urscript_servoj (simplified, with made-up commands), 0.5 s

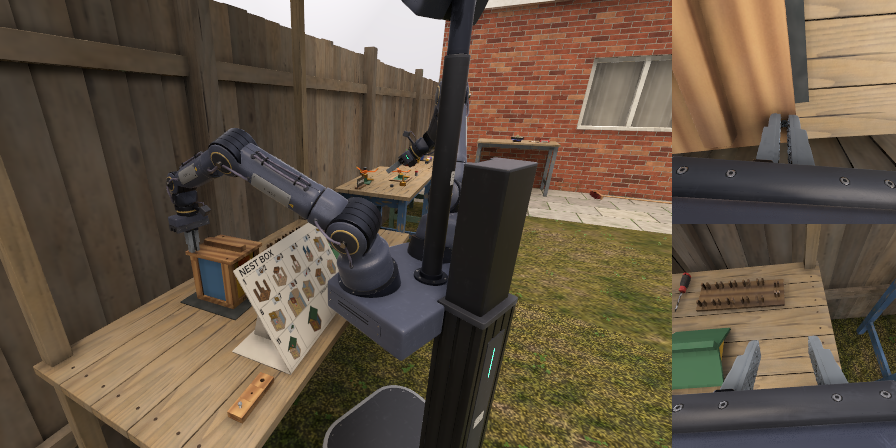R joints 1 19 -48 93 61 57 75, 516 -431 368, 70 33 -64, 43 -90 0, 50. L joints 25 51 7 55 -26 69 4, 586 440 198, 0 0 -100, -28 96 0, 7. Torso joints 583. Base. Camera -451 668 641, 73 -59 -35, -62 -78 0
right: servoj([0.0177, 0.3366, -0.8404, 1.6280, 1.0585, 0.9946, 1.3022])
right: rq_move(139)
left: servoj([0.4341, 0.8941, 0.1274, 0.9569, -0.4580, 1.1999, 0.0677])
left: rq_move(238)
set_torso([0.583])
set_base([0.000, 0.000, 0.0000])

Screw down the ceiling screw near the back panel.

left: servoj([0.5051, 0.9083, 0.2914, 0.9533, -0.5951, 1.2338, -0.9214])
left: rq_move(255)
set_base([0.000, 0.000, -0.0001])
